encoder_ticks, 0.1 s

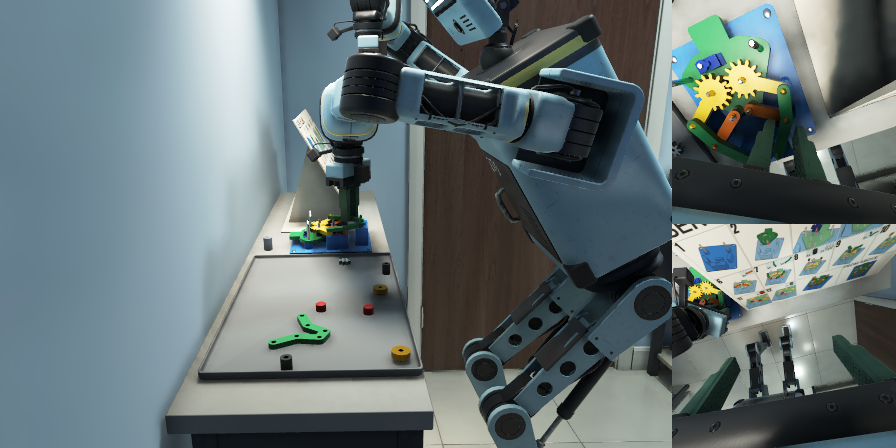R joints 159 40 -88 107 -53 105 -107, 398 -170 1145, 0 0 -100, 0 -100 0, 110. L joints 134 15 -105 104 100 -75 54, 444 12 878, 0 0 -100, -54 -84 0, 22. Torso joints 355. Base. Camera 406 1185 1181, 6 -96 -27, -100 -5 -3
3853,2500,1046,3269,1441,3243,831,110,3578,2217,849,3233,3190,1190,2659,22,355,0,0,2048

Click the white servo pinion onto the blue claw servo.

3853,2500,1046,3269,1441,3243,832,110,3595,2237,862,3243,3208,1172,2667,37,355,0,0,2048
